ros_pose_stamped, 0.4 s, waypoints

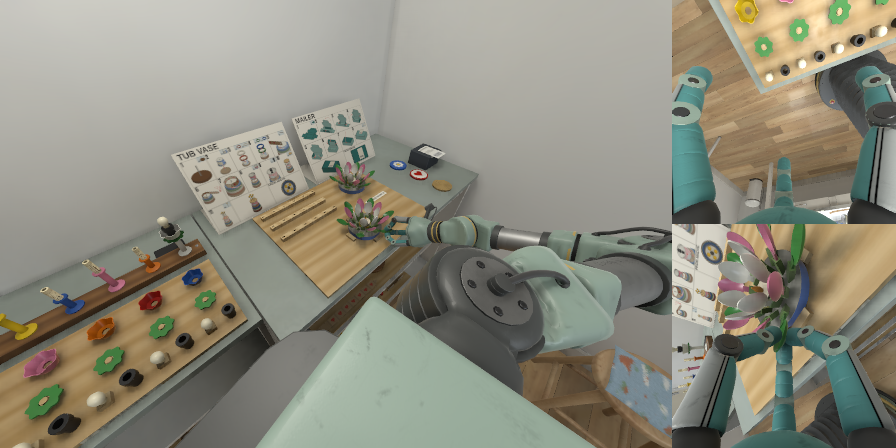R 259 -570 76, 82 -4 -58, -57 13 -81, 3, tips 0 -11 147, 7 4 145, -8 5 145. L 554 333 340, 0 0 -100, 0 -100 0, 142, tips 0 82 147, 71 -41 147, -71 -41 147. Base. Head -51 45. Camera 75 -64 614, 45 -55 -70, -77 -63 0
right_pose: {position: {x: 0.2587, y: -0.5704, z: 0.0759}, orientation: {x: -0.579, y: 0.673, z: -0.315, w: 0.335}}
right_gripper: {position: 0.0031}
right_thumb: {thumb_x: 0.0000, thumb_y: -0.0112, thumb_z: 0.1466}
right_index: {index_x: 0.0071, index_y: 0.0044, index_z: 0.1450}
right_middle: {middle_x: -0.0077, middle_y: 0.0048, middle_z: 0.1453}
left_pose: {position: {x: 0.5537, y: 0.3328, z: 0.3401}, orientation: {x: 1.000, y: 0.000, z: -0.001, w: 0.000}}
left_gripper: {position: 0.1421}
left_thumb: {thumb_x: 0.0000, thumb_y: 0.0820, thumb_z: 0.1466}
left_index: {index_x: 0.0711, index_y: -0.0410, index_z: 0.1465}
left_middle: {middle_x: -0.0711, middle_y: -0.0410, middle_z: 0.1465}
base: {forward: 0.0000, left: 0.0000, turn_left: 0.000}
head: {pan: -0.887, tilt: 0.777}

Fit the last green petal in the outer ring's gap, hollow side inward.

right_pose: {position: {x: 0.2672, y: -0.5713, z: 0.0695}, orientation: {x: -0.579, y: 0.673, z: -0.315, w: 0.335}}
right_gripper: {position: 0.0000}
right_thumb: {thumb_x: 0.0000, thumb_y: 0.0048, thumb_z: 0.1376}
right_index: {index_x: 0.0031, index_y: -0.0066, index_z: 0.1400}
right_middle: {middle_x: -0.0007, middle_y: -0.0072, middle_z: 0.1383}
left_pose: {position: {x: 0.5536, y: 0.3329, z: 0.3401}, orientation: {x: 1.000, y: 0.001, z: -0.001, w: 0.001}}
base: {forward: 0.0001, left: 0.0000, turn_left: 0.000}
